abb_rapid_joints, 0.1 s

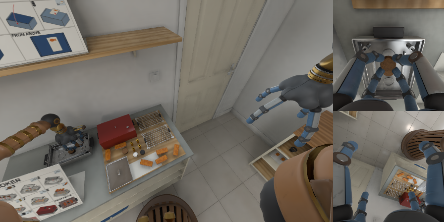R joints 104 95 -64 136 112 -104 -54, 355 -480 529, 0 0 -100, 0 100 0, 195, tips 0 -110 179, 109 0 179, 0 109 179, -109 0 179. L joints 76 73 -108 84 74 -72 78, 605 593 69, -1 0 -100, -43 -90 0, 35, tips 0 27 179, 28 0 178, 0 -28 179, -27 0 178. Torso joints 524. Base. Camera 112 -10 906, 66 -8 -75, -12 -99 0
T_ROB_R: MoveAbsJ [104.4,95.0,-64.0,136.1,112.5,-103.7,-54.3], vmax, fine, tool0;
T_ROB_R: g_MoveTo 195.4;
T_ROB_R: Set_thumb [0.0,-109.6,178.9];
T_ROB_R: Set_index [109.4,0.0,179.0];
T_ROB_R: Set_middle [0.0,109.4,179.0];
T_ROB_R: Set_ring [-109.4,0.0,179.0];
T_ROB_L: MoveAbsJ [76.4,72.6,-107.6,84.3,73.5,-71.7,77.8], vmax, fine, tool0;
T_ROB_L: g_MoveTo 35.5;
T_ROB_L: Set_thumb [0.0,27.0,179.2];
T_ROB_L: Set_index [28.3,-0.4,178.4];
T_ROB_L: Set_middle [0.1,-28.1,179.2];
T_ROB_L: Set_ring [-26.9,-0.1,178.2];
Set_torso [523.5];
Set_base [0.0,0.0,0.0];

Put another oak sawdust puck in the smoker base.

T_ROB_L: MoveAbsJ [76.4,72.4,-107.7,84.1,73.5,-71.6,77.7], vmax, fine, tool0;
T_ROB_L: g_MoveTo 20.7;
T_ROB_L: Set_thumb [0.0,10.9,171.4];
T_ROB_L: Set_index [7.6,0.4,168.0];
T_ROB_L: Set_middle [1.6,-5.2,167.3];
T_ROB_L: Set_ring [-8.0,-0.9,168.3];
Set_base [0.1,-0.1,0.0];
